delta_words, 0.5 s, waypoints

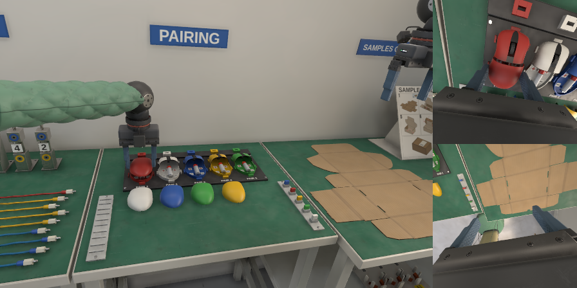R 494 162 677, 0 100 0, 96 0 27, 110. L -197 444 722, 1 100 -1, 97 0 24, 65. Base. Camera 494, 3 45 89, 100 -8 0

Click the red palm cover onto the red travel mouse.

R left 1 tipaway 0 L right 1 down 16 tipaway 0 close 12 B500500500
